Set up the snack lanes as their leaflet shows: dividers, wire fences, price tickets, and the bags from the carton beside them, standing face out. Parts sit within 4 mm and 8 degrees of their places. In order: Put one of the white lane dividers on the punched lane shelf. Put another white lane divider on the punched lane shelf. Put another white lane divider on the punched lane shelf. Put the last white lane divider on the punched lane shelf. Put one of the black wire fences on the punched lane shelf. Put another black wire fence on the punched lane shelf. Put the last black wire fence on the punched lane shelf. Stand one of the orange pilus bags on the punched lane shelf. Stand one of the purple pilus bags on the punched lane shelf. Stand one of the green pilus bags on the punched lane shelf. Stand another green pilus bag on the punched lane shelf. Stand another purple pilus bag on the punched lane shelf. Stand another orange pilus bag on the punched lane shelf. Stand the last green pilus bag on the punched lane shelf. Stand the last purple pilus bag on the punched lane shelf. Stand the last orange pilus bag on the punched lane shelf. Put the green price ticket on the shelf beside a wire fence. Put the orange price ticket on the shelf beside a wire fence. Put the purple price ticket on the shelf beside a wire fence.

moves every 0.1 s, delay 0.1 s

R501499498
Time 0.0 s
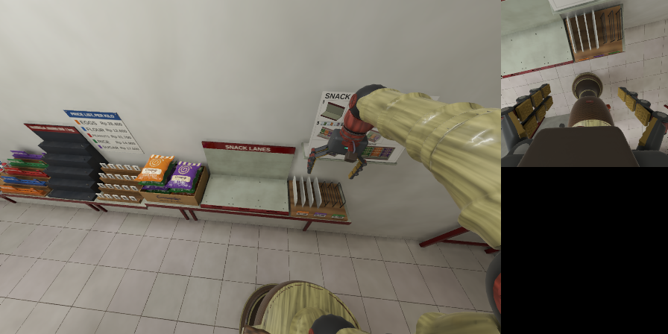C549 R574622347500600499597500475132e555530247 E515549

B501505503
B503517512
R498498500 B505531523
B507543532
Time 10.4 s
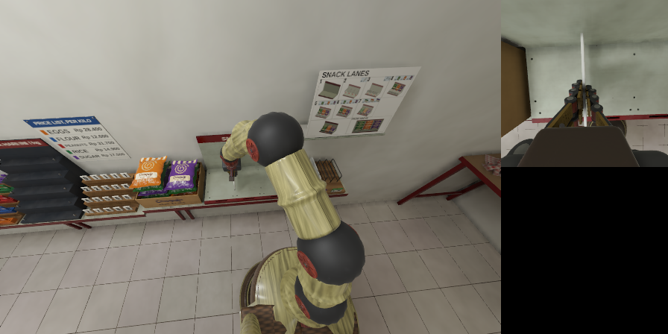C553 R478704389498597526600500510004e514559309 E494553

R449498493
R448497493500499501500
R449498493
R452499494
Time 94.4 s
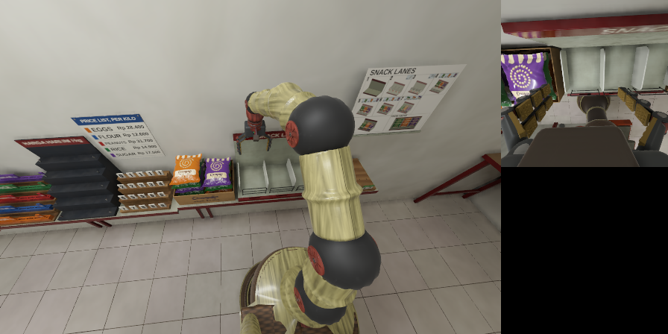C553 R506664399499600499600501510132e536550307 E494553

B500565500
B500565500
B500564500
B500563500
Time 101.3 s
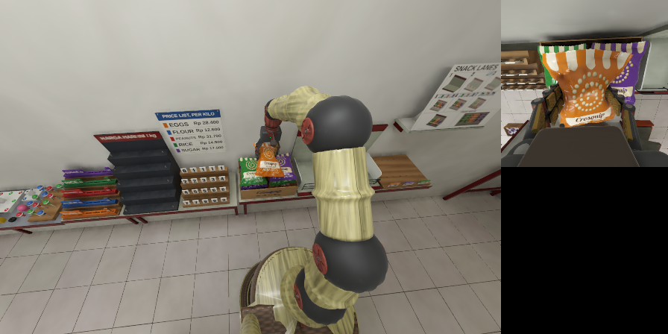C553 R526671397494600500599506510082e540550308 E494553

R554497490514502505500
R554497489513502505500
R555497490514502504500
R556497493514502503500
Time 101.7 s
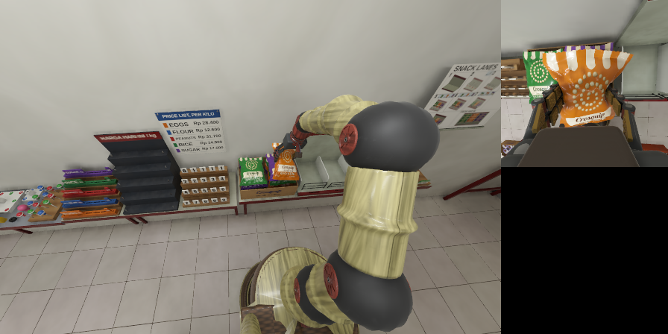C553 R549670393486597521599513509082e551544294 E494553

R555498496514501503500
R555499501515501502500
R555499506515502500500
R554499511515502499500
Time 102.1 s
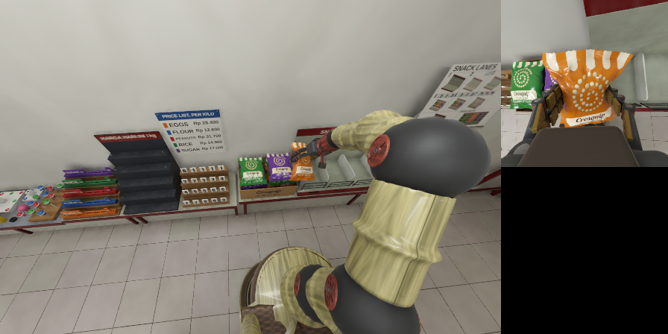C553 R573670393481589542598516511082e558544286 E494553

R552500516516501498500
R551500519516501497500
R550500521516502497500
R549500523516502497500
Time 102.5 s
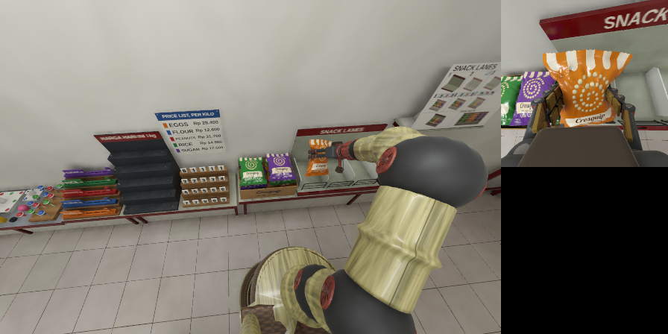C553 R596671401484577562599512512082e566552285 E494553

R548500523516501497500
R548500523516501497500
R548500524517502497500
R545502524517502497500
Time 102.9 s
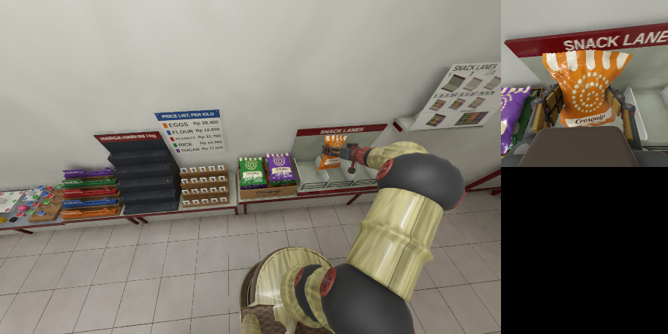C553 R618672411487561578599506512082e575565289 E494553

R540505524517502497500
R526513522515501498500
R510518518511501499500
R500511510507501499500
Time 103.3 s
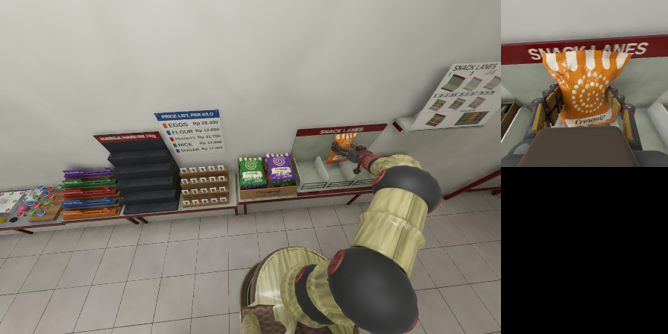C553 R633677421490543590599501511082e585582295 E494553

R496501503
hold
hold
hold
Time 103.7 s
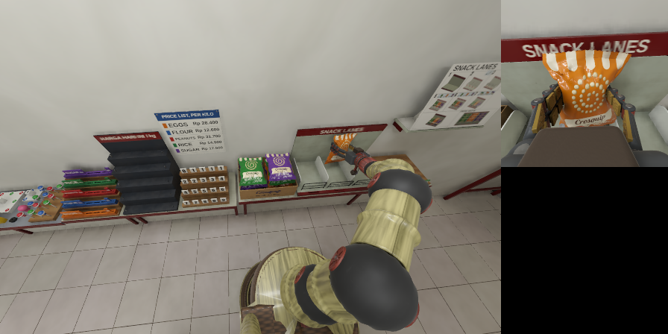C553 R633679423491539591599500510082e586587296 E494553

hold
R498498500
R496498500
R496498500
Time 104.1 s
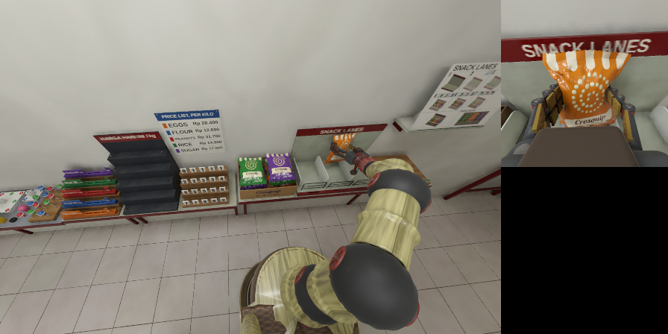C553 R633679423491539591599500510082e586587297 E494553

hold
hold
R499511500502503500500
R499525501503505500500
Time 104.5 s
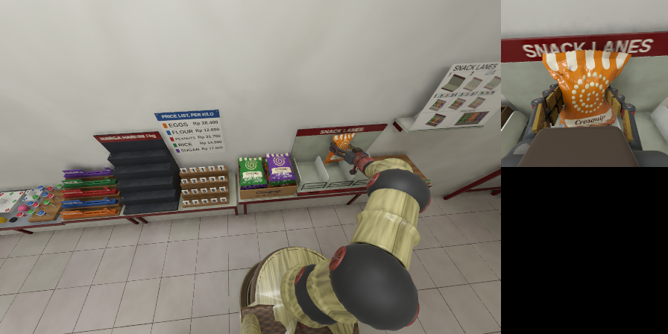C553 R632680424491539591599500510082e586587297 E494553

R498534501503506500500
R499533502504507499500e502525511
R498532500e506520514
R499528500501502499500e507517514
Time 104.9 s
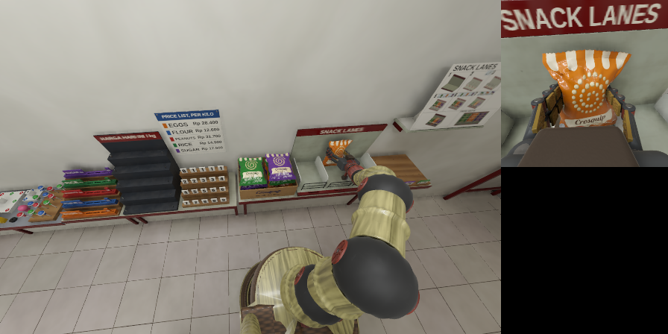C553 R632695425500535594600499501082e586597300 E494553

R499521503497501499500e504512513
R498515506494501499500
R497509508491501499500e498501511
R497507508490500499540e499499510
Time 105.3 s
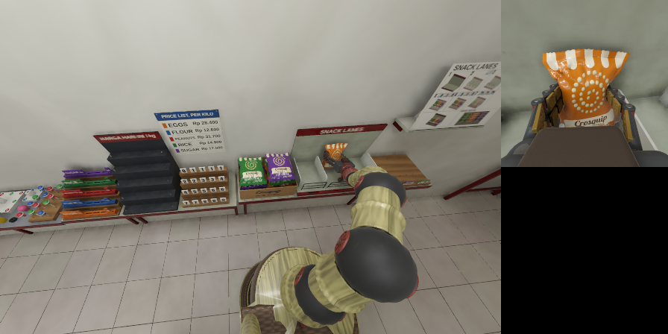C553 R632704427501540592600498500082e587601304 E494553

R499501505494500499540
R499499501498500500540
R499497499500500500540
R499497499500500500540
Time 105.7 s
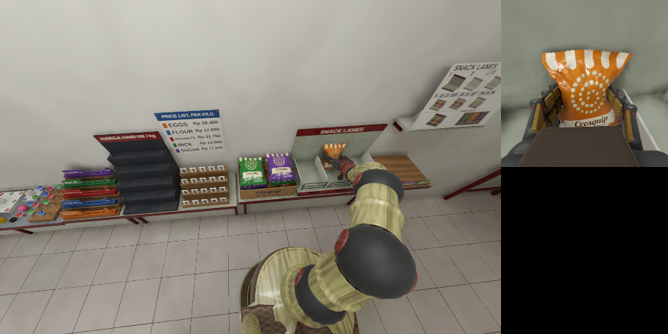C553 R632706429501547588600497500089e587600306 E494553

R499498499500500500540
hold
hold
hold
